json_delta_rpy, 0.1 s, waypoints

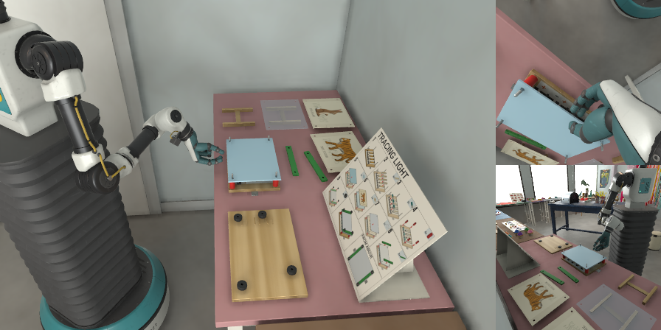R 343 -448 70, 57 -78 -26, -17 20 -96, 13, tips 15 33 124, 24 61 125, 7 61 125, -10 40 66, -21 39 60. Base. Camera -556 -1096 906, 67 40 -62, 51 -86 1

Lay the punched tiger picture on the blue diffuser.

{"arm": {"position": {"x": 1.5, "y": -0.7, "z": 10.7}, "rotation": {"roll": -0.2, "pitch": -0.1, "yaw": -0.1}, "grip": 0.19, "thumb": {"thumb_x": 0.0, "thumb_y": -4.0, "thumb_z": 0.0}, "index": {"index_x": 0.0, "index_y": 5.0, "index_z": 0.0}, "middle": {"middle_x": 0.0, "middle_y": 4.0, "middle_z": 0.0}, "ring": {"ring_x": 0.0, "ring_y": 0.1, "ring_z": -0.2}, "little": {"little_x": -0.1, "little_y": 0.1, "little_z": -0.2}}}
